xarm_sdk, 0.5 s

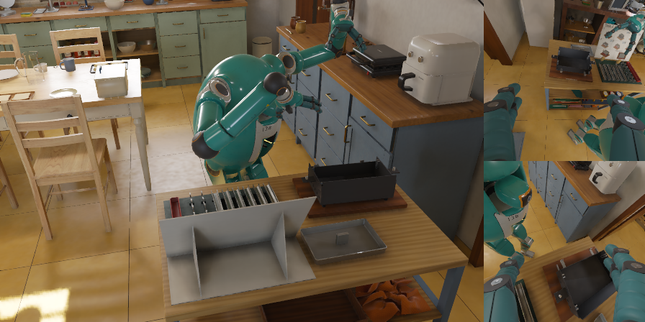R 388 -194 328, -7 74 -67, 88 37 31, 124, tips 0 -71 146, 12 70 147, -12 70 147. L 326 275 430, 49 -58 -65, -69 -72 12, 126, tips 0 75 145, 12 -74 147, -12 -74 147. Base. Camera 1082 -1387 940, -54 67 -51, 79 61 -3
right.set_servo_cartesian([387.8, -194.5, 328.3, 155.0, -42.5, 130.1])
right.set_gripper_position(835)
right.move_thumb(0.0, -71.2, 146.0)
right.move_index(11.5, 69.7, 147.1)
right.move_middle(-11.5, 69.7, 147.1)
left.set_servo_cartesian([326.1, 275.0, 430.2, 169.4, -48.8, -35.7])
left.set_gripper_position(850)
left.move_thumb(0.0, 75.2, 145.4)
left.move_index(11.5, -74.1, 146.5)
left.move_middle(-11.5, -74.1, 146.5)
base.move(0.0, 0.0, 0.0)

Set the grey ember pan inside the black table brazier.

right.set_servo_cartesian([494.3, -228.4, 290.6, 162.5, -37.8, 106.4])
right.set_gripper_position(588)
right.move_thumb(0.0, -55.0, 145.7)
right.move_index(11.5, 47.2, 146.8)
right.move_middle(-11.5, 47.2, 146.8)
left.set_servo_cartesian([326.6, 275.0, 430.0, 169.3, -48.8, -35.7])
base.move(0.1, 0.0, 0.0)
